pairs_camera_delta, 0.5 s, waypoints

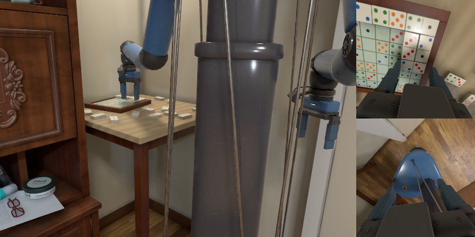R 409 61 816, -2 97 26, 36 25 -90, 94. L -230 -105 1305, -2 96 27, 89 13 -43, 64. Base. Camera 1078, 2 -96 -26

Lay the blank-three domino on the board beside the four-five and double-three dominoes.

R: position x=+0 y=+0 z=+0 | L: position x=+142 y=+14 z=-43 rotation rx=+0.0 ry=-17.5 rz=-4.7 grip=-23 | base forward=+0 left=+0 turn_left=+0.0
